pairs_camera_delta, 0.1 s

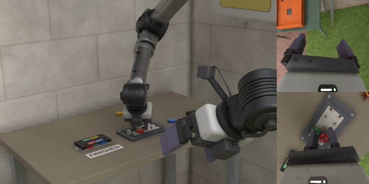R 6 115 1468, 10 62 78, 99 1 -14, 33. L 92 98 727, -56 49 66, 82 21 54, 94. Base. Camera 566, -3 -96 -28

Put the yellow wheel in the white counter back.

R: position x=-3 y=-16 z=+0 rotation rx=+1.1 ry=-2.0 rz=-0.5 | L: position x=+0 y=+0 z=+0
